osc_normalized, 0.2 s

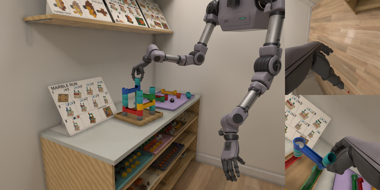R 557 -352 993, 4 3 -100, 61 -79 0, 32, tips 15 23 124, 23 71 125, 5 69 125, -12 43 56, -28 40 51. L 324 352 662, -40 37 -84, -91 -28 31, 96, tips 15 12 123, 26 -105 124, 5 -106 125, -16 -106 122, -40 -102 103. Base. Camera 1020 961 1224, -34 -91 -24, -94 35 0

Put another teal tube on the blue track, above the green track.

[0.001, -0.002, -0.032, 0.000, 0.000, 0.000, 0.65, 0.000, 0.000, 0.000, 0.000, 0.000, 0.000, 0.000, 0.000, 0.000, 0.000, 0.000, 0.000, 0.000, 0.000, 0.000, 0.000, 0.000, 0.000, 0.000, 0.000, 0.000, -1.00, 0.000, 0.000, 0.000, 0.000, 0.000, 0.000, 0.000, 0.000, 0.000, 0.000, 0.000, 0.000, 0.000, 0.000, 0.000, 0.000, 0.000, 0.000]
